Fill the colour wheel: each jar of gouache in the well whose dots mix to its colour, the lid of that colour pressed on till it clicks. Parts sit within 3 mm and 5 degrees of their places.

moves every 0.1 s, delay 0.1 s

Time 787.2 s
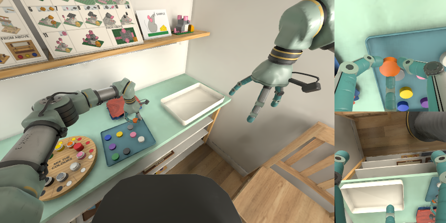C544 R574567329500600500400500499142t500418647i571541647m429541647e624533286 L447636374499600500581501442030t500522645i520489646m478488646e407565315

L442487468500478499500e448497468
L441494468500478500500e452502466
L441498467499477500500
L442499467499477500500
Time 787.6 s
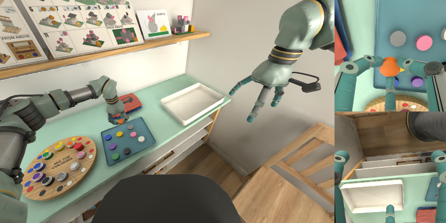C544 R574567329500600500400500499142t500418647i571541647m429541647e624533286 L428630364500600501593500464030t500522645i520489646m478488646e389562305

L442499468500477500500
L442499468500478500500
L442499468500478500500
L442498468499478500500
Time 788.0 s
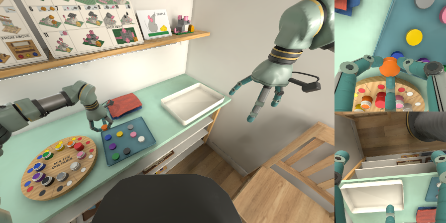C544 R574567329500600500400500499142t500418647i571541647m429541647e624533286 L408630353500600501600500491030t500522645i520489646m478488646e374562291

L443499468499478500500
L443499468499478501500t500487494i481509490m520512490
L444499468500478501500
L448498470500479501500
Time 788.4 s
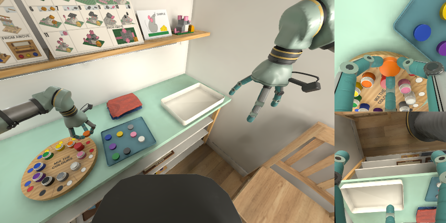C544 R574567329500600500400500499142t500418647i571541647m429541647e624533286 L387630342500600500598500517030t500522645i520489646m478488646e364561276

L458498476500483500500
L470499483500487500500
L483499490
L492499494
